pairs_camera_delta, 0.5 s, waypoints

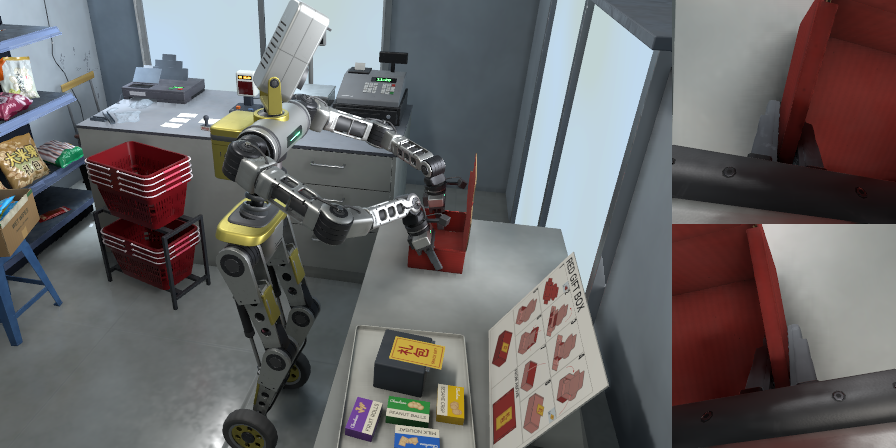R 300 117 1661, 47 82 32, -20 45 -87, 10. L 346 1 1867, 20 87 45, -21 49 -85, 11. Base. Camera 1801, 1 -87 -49

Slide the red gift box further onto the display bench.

R: position x=-4 y=-7 z=-7 rotation rx=-1.2 ry=+0.2 rz=+0.4 grip=+26 | L: position x=-3 y=-8 z=-3 rotation rx=+0.4 ry=-0.4 rz=+0.1 grip=+25
